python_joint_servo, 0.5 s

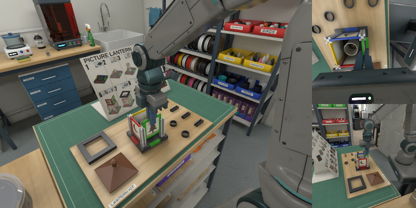R joints 4 8 16 120 -3 52 93, 442 77 131, 1 0 -100, -98 -19 -1, 3. Torso joints 434. Camera 49 236 492, 75 -34 -57, -43 -90 -2
arm.servo_j([0.062, 0.134, 0.279, 2.092, -0.045, 0.914, 1.626])
arm.gripper.move(0.003)
torso.move(0.434)

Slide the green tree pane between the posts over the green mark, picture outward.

arm.servo_j([0.118, 0.175, 0.345, 2.128, -0.078, 0.845, 1.659])
arm.gripper.move(0.000)
